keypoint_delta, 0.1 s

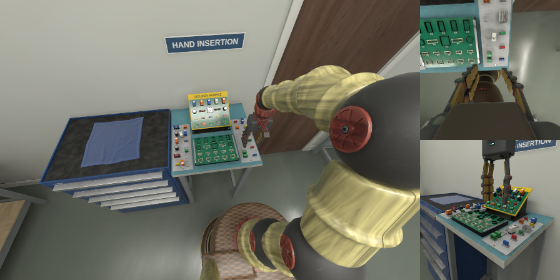R 208 651 422, 1 100 -1, 99 0 13, 60. Camera 819, 0 83 55, 100 0 0

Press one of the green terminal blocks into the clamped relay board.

R498554496527501506474501498
